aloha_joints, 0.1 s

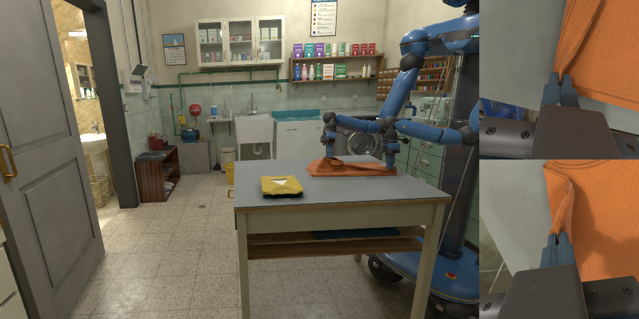R joints 21 15 93 28 -96 15, 567 -289 918, 32 38 -87, -41 -77 -49, 3. L joints -57 11 94 -10 -110 25, 333 -98 868, 9 17 -98, -46 -87 -19, 5. Torso joints 725. Base. Camera 1558 733 1298, -39 -88 -27, -91 42 -5
[-0.987, 0.189, 1.646, -0.182, -1.919, 0.441, 0.05, 0.363, 0.264, 1.622, 0.491, -1.681, 0.256, 0.03, 0.725, 0.000, 0.000, 0.000]

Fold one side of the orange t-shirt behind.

[-0.981, 0.188, 1.640, -0.155, -1.904, 0.444, 0.07, 0.412, 0.249, 1.589, 0.534, -1.655, 0.204, 0.00, 0.725, 0.000, 0.000, 0.000]
